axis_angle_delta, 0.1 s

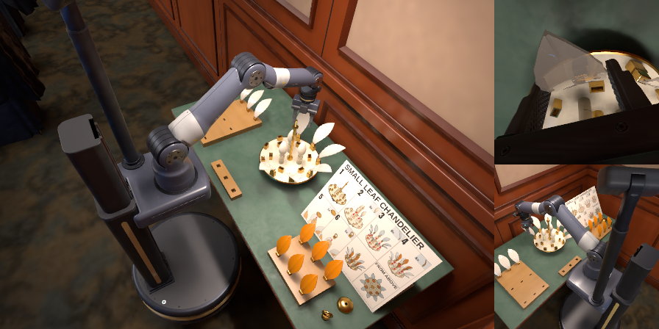R 665 36 118, -9 -7 -99, 63 -77 0, 61. Base. Camera -55 -752 1096, 31 55 -78, 88 -48 1

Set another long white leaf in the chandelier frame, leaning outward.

position: 0.0 0.0 -0.1; rotation: -0.47 0.88 -0.01 0.1; gripper: 6.7
base: 0.0 0.0 0.0
